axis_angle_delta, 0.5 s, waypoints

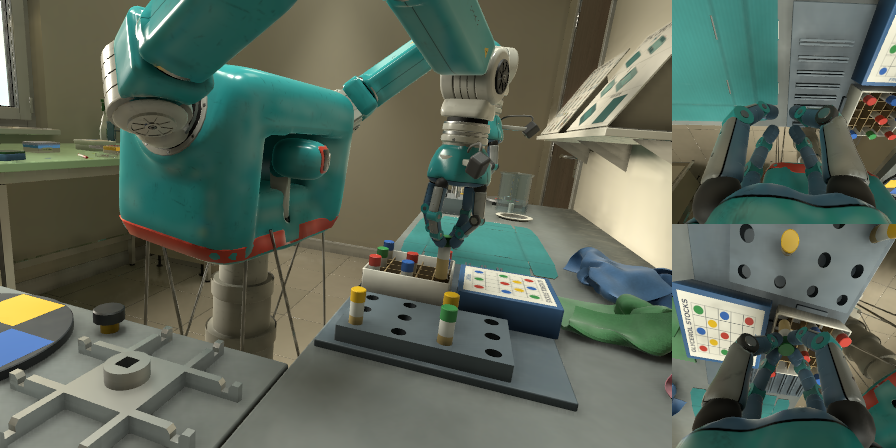R 410 -78 119, -2 -2 -100, -92 38 1, 12, tips 0 -11 123, 14 0 123, 0 14 123, -12 0 123. L 395 192 177, -2 -1 -100, 81 -59 -1, 21, tips 0 17 123, 17 0 123, 0 -17 123, -17 0 123. Base. Camera 508 -655 250, -42 88 -22, 89 44 8

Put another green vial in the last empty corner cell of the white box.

right position: 0.0 0.1 -3.9; rotation: -0.55 0.83 -0.04 0.4; gripper: 0.0; thumb: 0.0 1.0 -0.6; index: -1.5 0.1 -0.8; middle: 0.2 -1.6 -0.8; ring: 1.1 0.1 -0.6
left position: 0.0 0.0 0.0; gripper: 2.1; thumb: 0.0 0.0 0.0; index: 0.0 0.0 0.0; middle: 0.0 0.0 0.0; ring: 0.0 0.0 0.0
base: 0.0 0.0 0.0
